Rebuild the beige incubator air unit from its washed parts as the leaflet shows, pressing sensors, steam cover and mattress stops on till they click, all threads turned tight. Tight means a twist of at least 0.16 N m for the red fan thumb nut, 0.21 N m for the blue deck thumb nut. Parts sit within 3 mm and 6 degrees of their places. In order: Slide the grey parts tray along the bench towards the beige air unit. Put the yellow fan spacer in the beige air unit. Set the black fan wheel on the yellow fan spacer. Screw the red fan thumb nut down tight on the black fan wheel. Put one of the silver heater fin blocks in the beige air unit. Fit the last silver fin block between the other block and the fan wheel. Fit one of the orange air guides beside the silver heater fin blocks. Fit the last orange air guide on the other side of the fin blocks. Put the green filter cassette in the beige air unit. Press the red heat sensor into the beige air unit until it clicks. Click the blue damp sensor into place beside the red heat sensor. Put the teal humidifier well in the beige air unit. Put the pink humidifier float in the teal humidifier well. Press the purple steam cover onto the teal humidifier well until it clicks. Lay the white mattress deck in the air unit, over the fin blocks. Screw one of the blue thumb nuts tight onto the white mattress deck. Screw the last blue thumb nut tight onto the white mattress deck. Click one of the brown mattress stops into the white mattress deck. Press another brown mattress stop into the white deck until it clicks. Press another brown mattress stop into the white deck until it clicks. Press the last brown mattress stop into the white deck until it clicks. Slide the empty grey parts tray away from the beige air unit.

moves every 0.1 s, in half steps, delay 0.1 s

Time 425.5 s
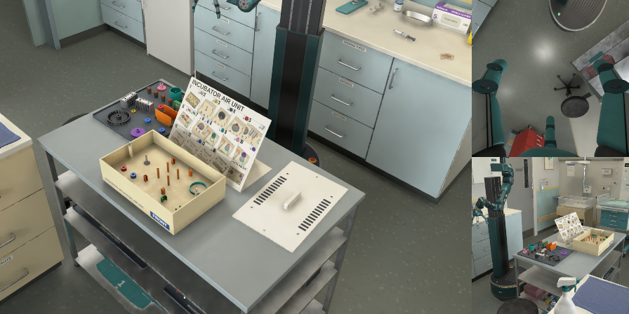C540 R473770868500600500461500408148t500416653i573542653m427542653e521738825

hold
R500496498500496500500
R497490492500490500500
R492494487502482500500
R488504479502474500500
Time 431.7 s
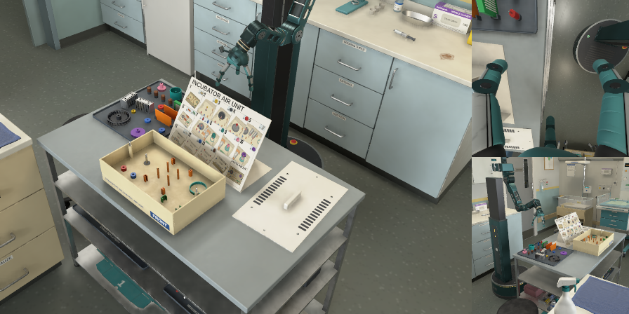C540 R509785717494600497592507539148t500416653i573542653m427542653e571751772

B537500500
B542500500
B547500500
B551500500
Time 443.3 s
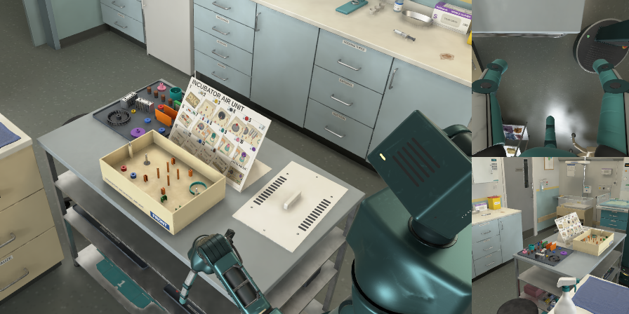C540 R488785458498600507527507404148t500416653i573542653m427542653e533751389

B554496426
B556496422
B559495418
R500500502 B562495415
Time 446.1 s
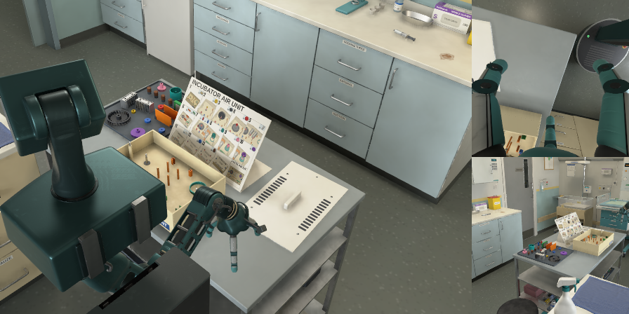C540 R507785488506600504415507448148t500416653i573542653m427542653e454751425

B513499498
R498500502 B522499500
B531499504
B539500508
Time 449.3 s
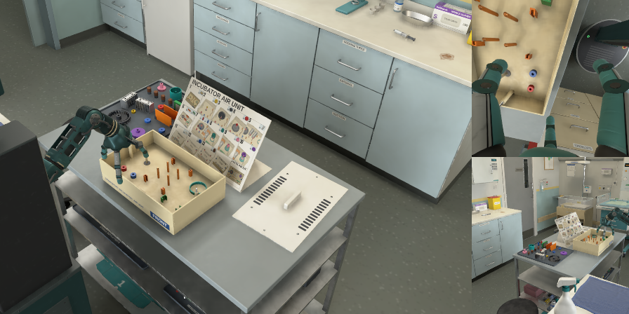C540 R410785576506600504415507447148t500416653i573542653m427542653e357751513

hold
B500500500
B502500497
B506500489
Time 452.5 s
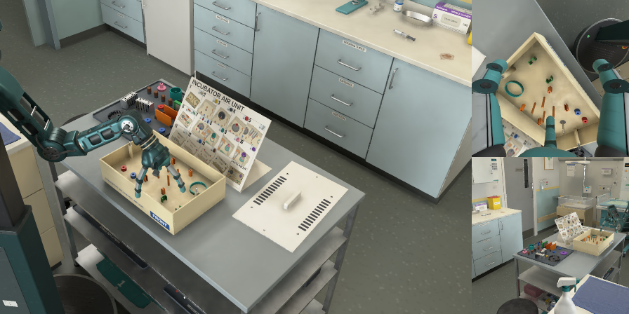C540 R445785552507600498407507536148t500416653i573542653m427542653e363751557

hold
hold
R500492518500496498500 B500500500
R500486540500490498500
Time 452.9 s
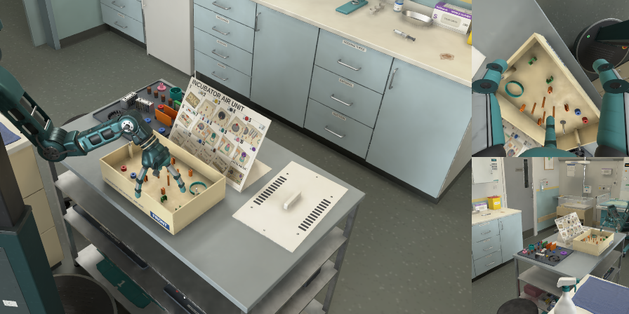C540 R445785552507600498407507536148t500416653i573542653m427542653e363751557

R502490572502482496500
R505498596501478494500
R504504612503474494500
R501504617503472494500
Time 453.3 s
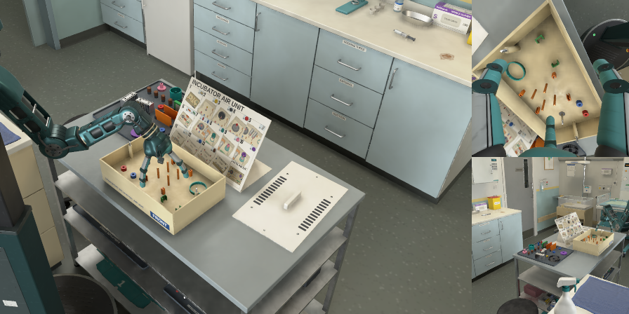C540 R446783567510599499403510524148t500416653i573542653m427542653e362751561

R497502617503472492500
R493502617503472492500
R485504616503472492500
R479504617503472494500
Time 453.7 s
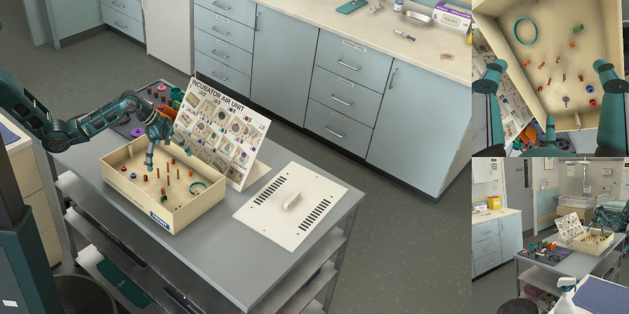C540 R445784592515599503401515504148t500416653i573542653m427542653e361751568

R474504614503472494500
R470502614503472492500
R464502611503474492500
R458502611503474494500
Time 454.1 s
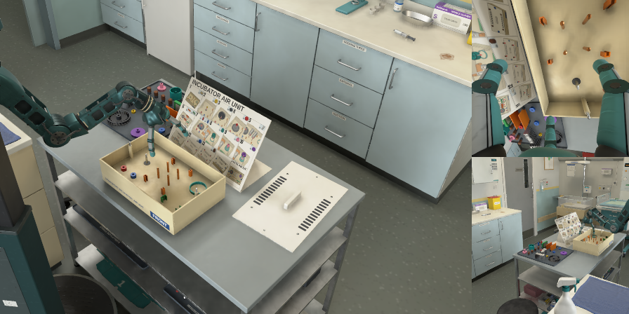C540 R440785615519598508403520485148t500416653i573542653m427542653e358751574

R454502608503474494500
R447504604501474494500
R443504603501474494500
R439504601503474494500
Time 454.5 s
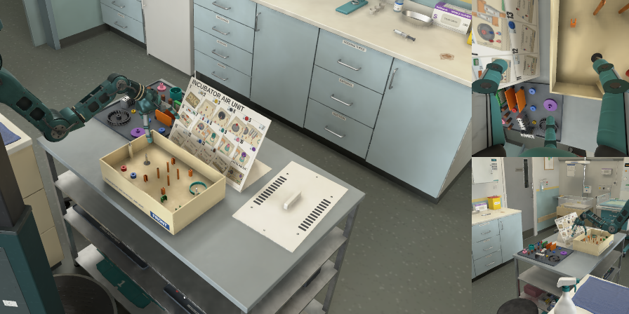C540 R430785638522597512409525468148t500416653i573542653m427542653e355751581

R434502596503474494500
R430502592503474494500
R426502591503474494500
R421504589503474494500
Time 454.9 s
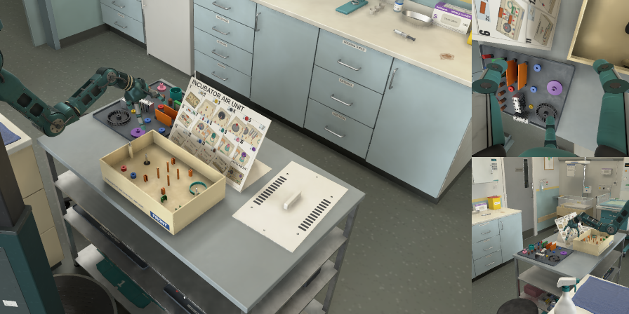C540 R417786658524595518417530452148t500416653i573542653m427542653e350750587

R417504586503474494500
R415502582503474494500
R412506576501476494500
R414514574501476494500
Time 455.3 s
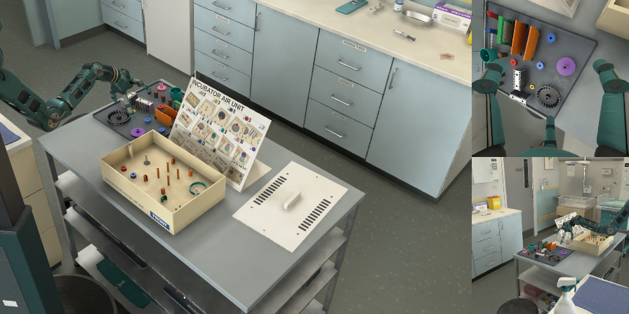C540 R400786675525594524429535439148t500416653i573542653m427542653e345749592

R425542565502480496500
R441570551502484496500
R463590530502490498500
R483596514502494500500
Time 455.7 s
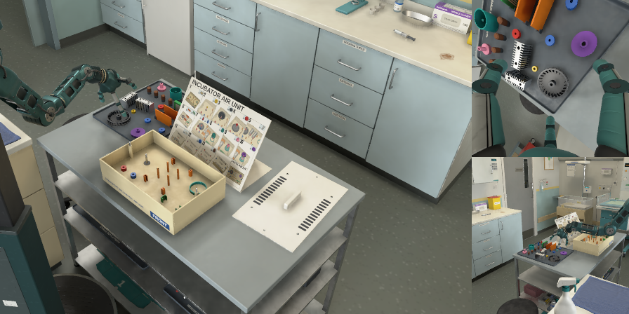C540 R386797688525593527439537430148t500416653i573542653m427542653e340748597

R496582502
R500558500
R502528498
R502510498
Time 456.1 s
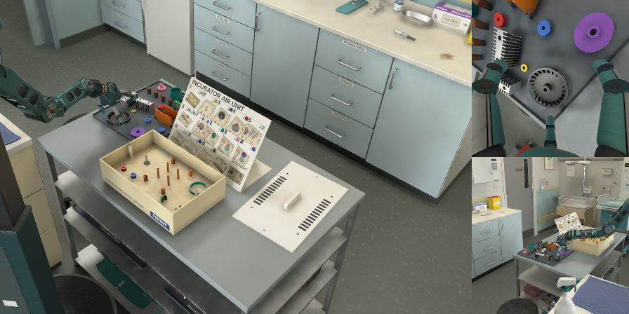C540 R384812689524593529440537429148t500416653i573542653m427542653e340746600

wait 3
R500500500
hold
hold
R500516498
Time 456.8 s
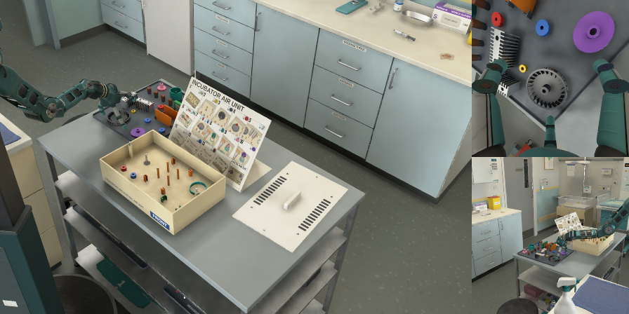C540 R385812689524593529440537429148t500416653i573542653m427542653e340746600

R500534498
R497540494
R493532495
R489518489
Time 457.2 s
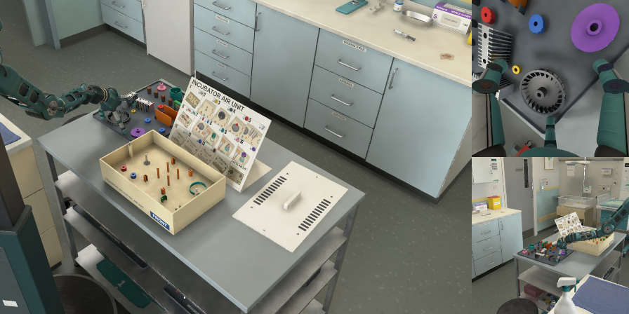C540 R384818688524593529440537429148t500416653i573542653m427542653e341745601

R484506484
R472504467
R461504454
R449504441
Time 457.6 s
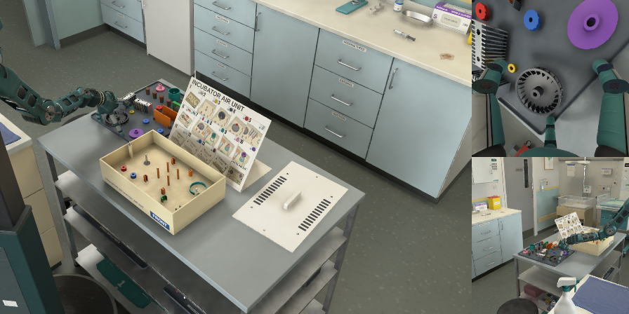C540 R381819684524593529440538429148t500416653i572542653m428542653e338748597

R447504438
R445504436
R445504438i502501499
R445504438m499501499
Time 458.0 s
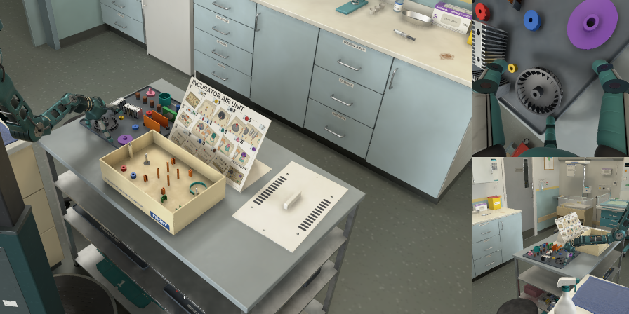C540 R370819673524593529440538429148t500416653i572542653m428542653e332755583

R447504438
R447504436m498501499
R445504438
R445504438
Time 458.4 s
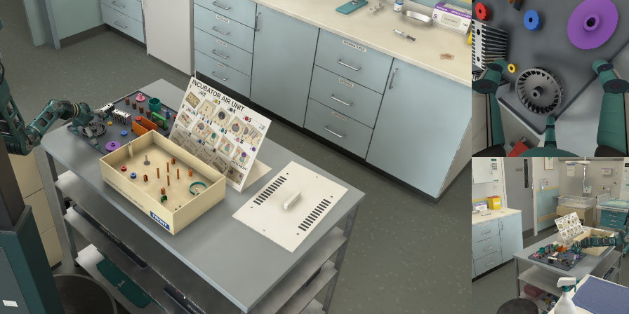C540 R360819661525593529440538429148t500416653i572542653m428542653e327759569

R445504438i503501499
R445504438m498501499
R447504438m497502499
R447504436
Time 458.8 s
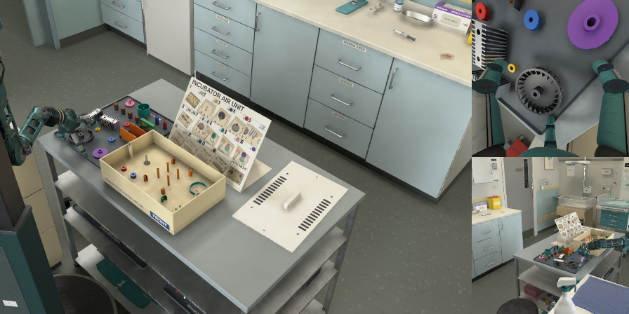C540 R349819649525592529440538429148t500416653i572542653m428542653e325760557

R447504438
R454504445i503502499
R463504458
R477504474
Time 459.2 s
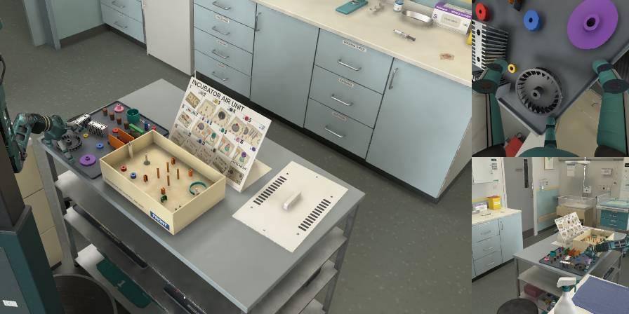C540 R339819638525592529440538429148t500416653i573542653m427542653e327759545

hold
Ri503502498
hold
hold
R500500498
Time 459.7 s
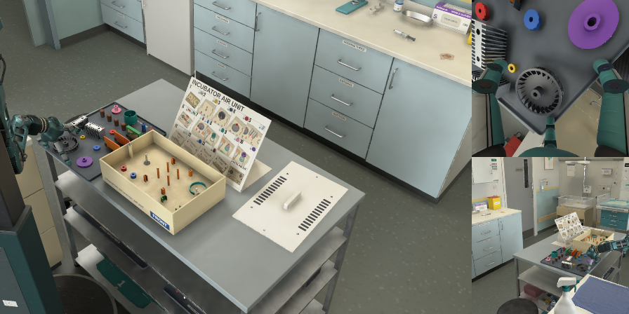C540 R338819637524593529440538429148t500416652i573542652m427542653e328759544

R502496500
R502482502
R502466502i502501499m500500499
R513458511496500500500i499499501m501499501
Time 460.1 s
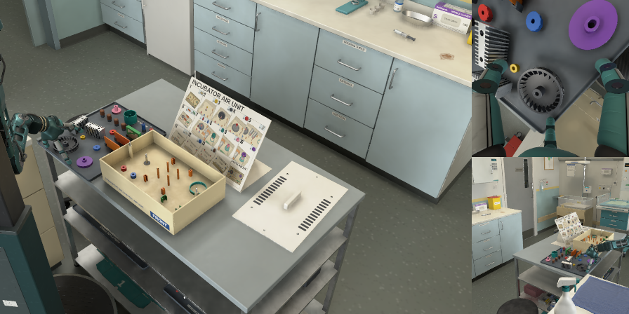C540 R338817637524593529440537429148t500416652i575544651m425543652e327759544

R529460523490502503500i498499501
R551476545483504506500m501499501
R573494556477506509500i498499501
R587502561473506509500
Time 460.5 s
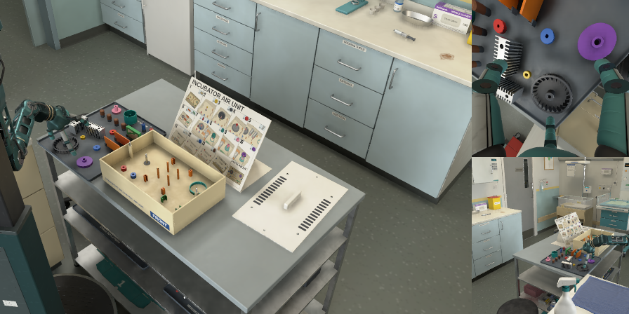C540 R346811643522595520438530428148t500416652i574543652m426543653e326760550

R591504556475506509500
R586502549477504509500
R577504538481504508500
R555512522487502506500
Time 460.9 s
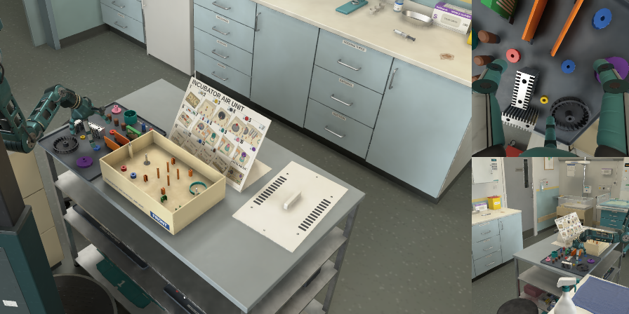C540 R365812654514599501433510426148t500416652i573542653m427542653e330757576

R530522513492502501500
R511518505
R502506502
hold
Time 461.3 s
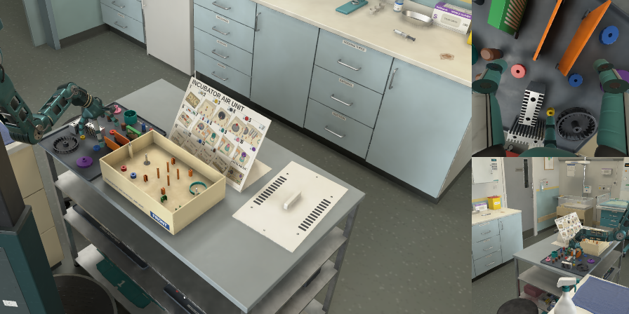C540 R369815655514599497432507427148t500416652i573542653m427542653e332756581

hold
hold
hold
hold
R500508500
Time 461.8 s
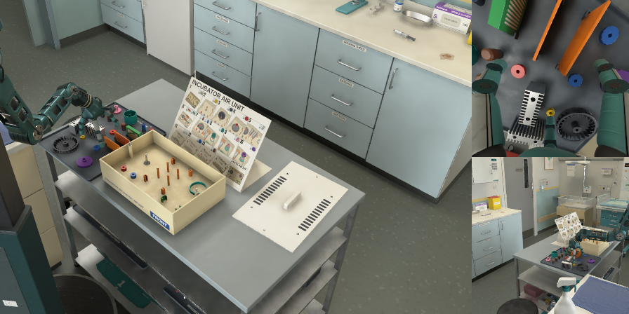C540 R369815655514599497432507427148t500416652i573542653m427542653e332756581

R500516500500500502500
R500518498
R500516498
R504510496
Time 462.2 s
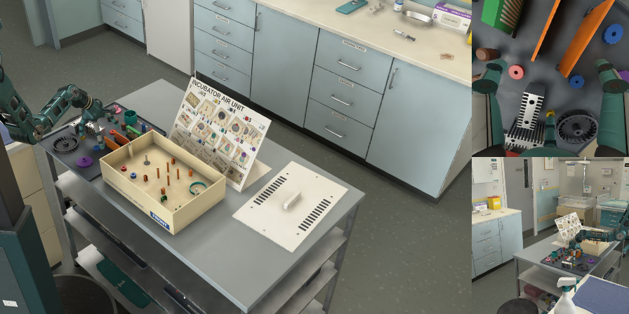C540 R369817655513599497432507427148t500416652i573542653m427542653e332756581

R509506493
R517504486
R520502480
R525502475m503498501
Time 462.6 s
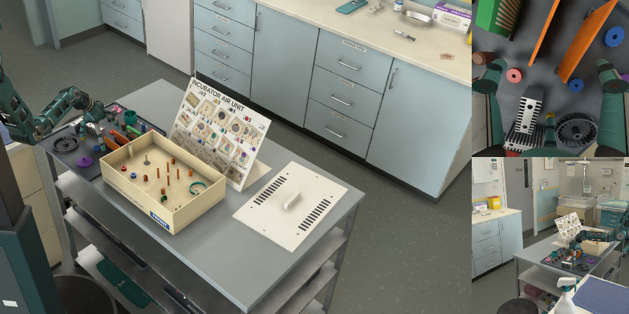C540 R371818653512599497432507427148t500416652i573542653m425543652e333756579

R527502475
R527502475
R526502477m504498502
R516502484
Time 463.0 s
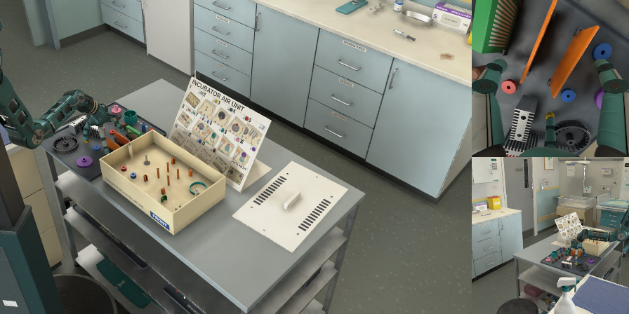C540 R376818649512599498432506427148t500416652i573542653m425543652e333757576

R507502493m504498502
hold
Rm504498501
hold
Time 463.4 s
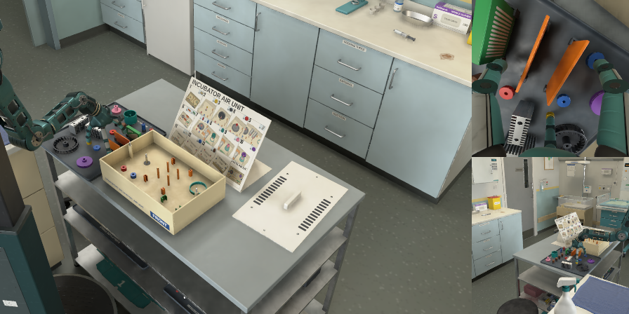C540 R378818647512599498432506427148t500416652i573542653m426543652e334757575

R498498502t500506500i495497500m507496501
R498490502t500511500i490494500m510494500
R498484502t500512500i490494500m510494500
R500482500t500509500i491495500m509495500
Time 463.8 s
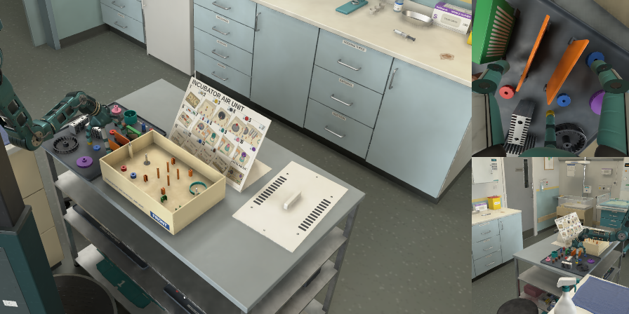C540 R378818647512599497432506427140t500421653i568539653m433539653e334757575

R500482500t500506500i491495500m510494500
R500480500t500505500i491495500m510494500
R500478500t500505500i491495500m510494500
R500474500t500507500i491495500m510494500
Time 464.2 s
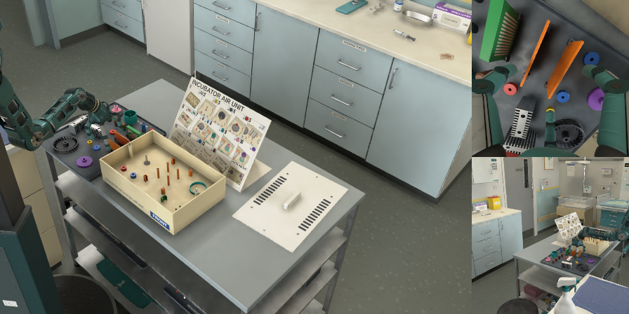C540 R378814647513599497432507427115t500432653i556533653m445532653e333757575

R498470500t500508500i491495500m510494500
R496466502500504500500t500508500i491495500m510494500
R492470503500508502500t500508500i490494500m510494500
R489484505500512502500t500508500i490494500m510494500
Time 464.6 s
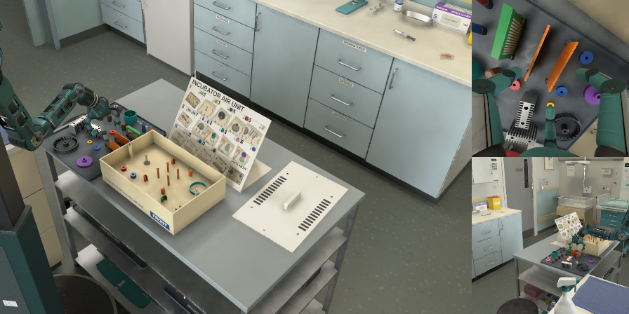C540 R378808647513599497432507427092t500441653i546527653m456525653e333757575

R487496506502514502500t500509500i490494500m511494500
R485504506502516502500t500509500i489494500m511494500
R484504504502516502500t500511500i489494500m511494500
R485504506500516504500t500512500i489493500m505497500
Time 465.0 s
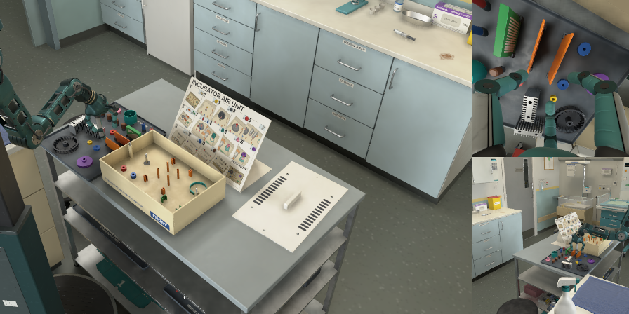C540 R375806648511599497425507434067t500451653i535520653m468518653e333757577

R485504506500516504500t500512500i495497500m505497500
R487504506502516502500t500513500i495497500
R484506504502516502500t500503499i497498499m502499499
R484506504502516502500t500512496i482490493m517490493
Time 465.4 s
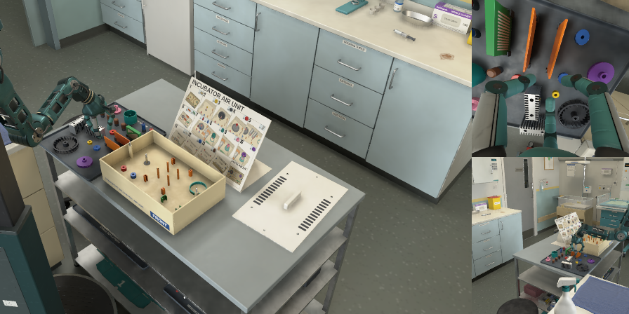C540 R372807650509600497417506444043t500468653i525514653m476514653e332756579

R484506504500516504500t500503500i499499500m501499500
R484504504500516504500t500503501
R484504504502516502500t500500501i502501501m498501501
R484504504502516502500t500501500i504502501m496502501
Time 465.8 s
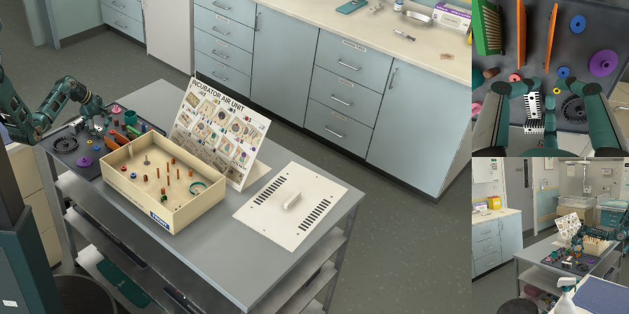C540 R369808650507600497412504453032t500472652i519511652m481511651e332756580

R486506502500516502500t500501500
R484504504502516504500
R484504504502516504500
R484504504502514502500
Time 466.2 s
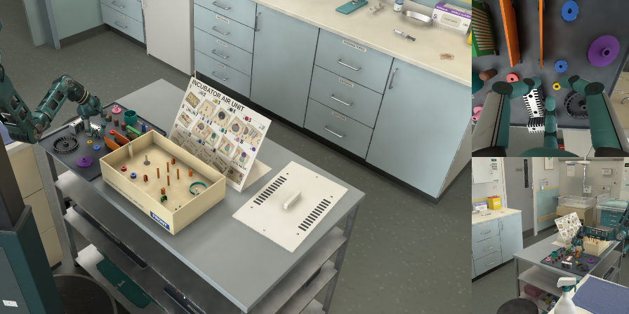C540 R365809651505600498407504464036t500473652i522513652m478513652e331756582

R486506502500514502500
R484506502500516502500
R486504504502516504500
R484504504502516504500
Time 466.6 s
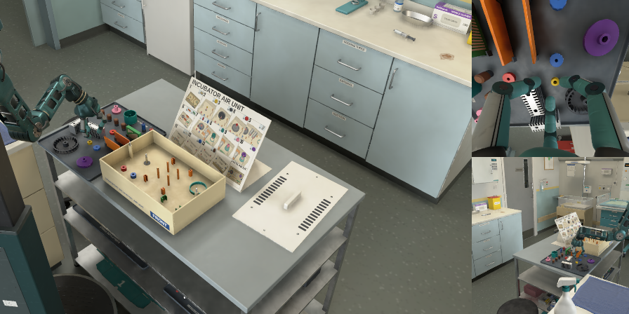C540 R362810651503600498403503474036t500473652i523513653m477513652e331755583

R486506502500514502500
R486508502500514502500
R488512501502512502500
R490518501502510502500
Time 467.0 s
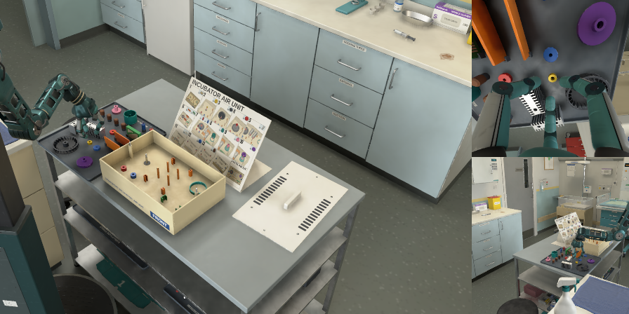C540 R359811652501600499401501484037t500473652i523513653m477513652e330755585

R492522501500508502500
R496522500
R498520502
R500516500
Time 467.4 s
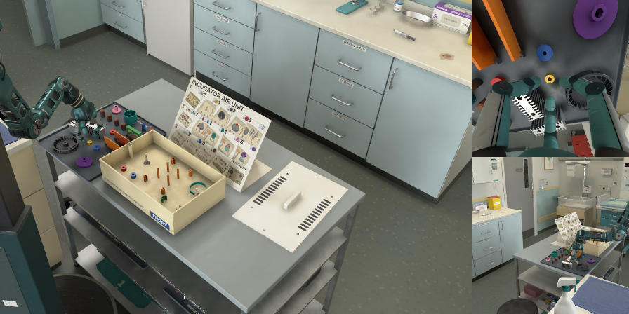C540 R358815652500600500400500490037t500473652i523513653m477513652e330754585

R500510500
hold
hold
hold
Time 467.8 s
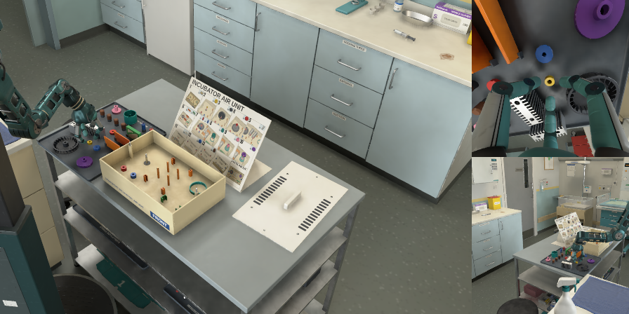C540 R358818652500600500401500490037t500473652i523513653m477513652e330754586

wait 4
R502516498500502500500t500505500i496497500m504498500
R504532498
R504530498t500505500i495497500m504498500
R502518500t500505500i495497500m504498500
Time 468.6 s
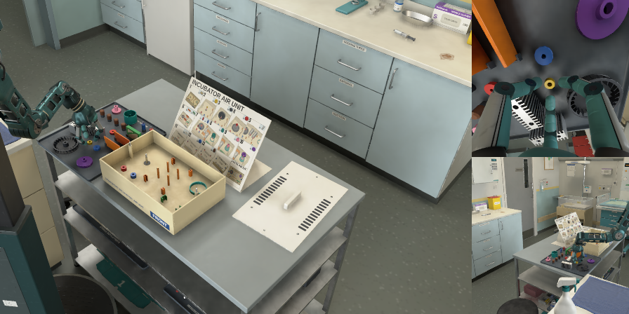C540 R358821652500600500400500491031t500476652i520512653m479512652e330754586

Rt500505500i495497500m504498500
Rt500505500i496497500m504498500
Rt500505500i496497500m504498500
R500504500t500505500i496497500m504498500
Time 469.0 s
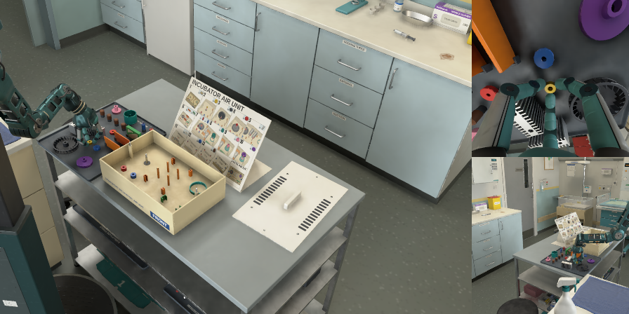C540 R358823652500600500400500491020t500482652i515509652m483510652e330754586

Rt500501500i498499500m501500500
R500500500t500505497i493496496m507496496
R500482500t500511494i485492491m515491491
R500454500t500516491i480488486m520488487
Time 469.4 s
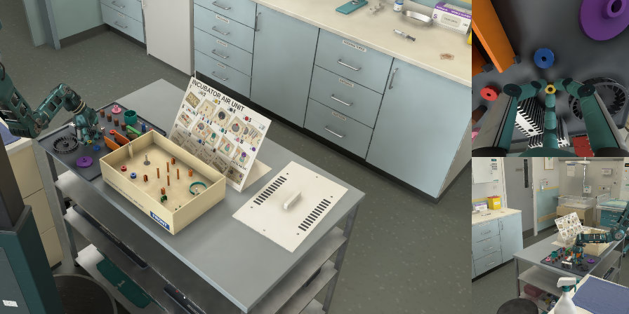C540 R358823652500600500400500491016t500484653i513508653m485509653e330754586

R504422498i481489488
R511404495500502500500t500514493
R539410488500512500500i482490489
R570428480500520500500
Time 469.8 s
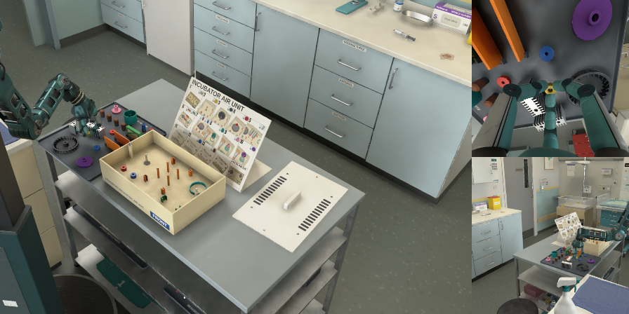C540 R359809652500600500400500491013t500486651i512507651m486508652e330755585

R595452471500528500500
R609468466500530500500
R610478456498532500500
R607478450498532500500
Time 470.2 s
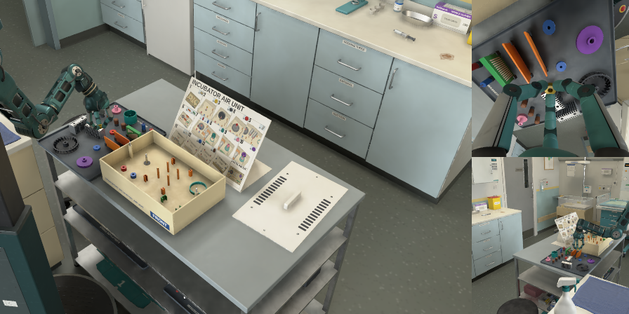C540 R376798646500600501400500509013t500486651i512507651m486508652e337753586

R602480444500532498500
R600480439500532498500
R595480433498530498500
R591480430498530500500
